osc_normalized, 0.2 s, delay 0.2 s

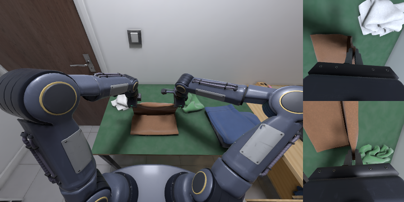R 490 -151 923, 25 -1 -97, 97 -1 25, 9. L 491 101 923, 25 -1 -97, 97 -1 25, 7. Base. Head 0 49. Camera 51 -1 1461, 66 0 -75, 0 -100 0

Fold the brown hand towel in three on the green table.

[-0.098, -0.003, -0.032, 0.001, -0.037, 0.000, 0.90, -0.106, -0.003, -0.025, -0.001, -0.034, -0.004, 0.86, 0.000, 0.000, 0.000, 0.000, 0.000]
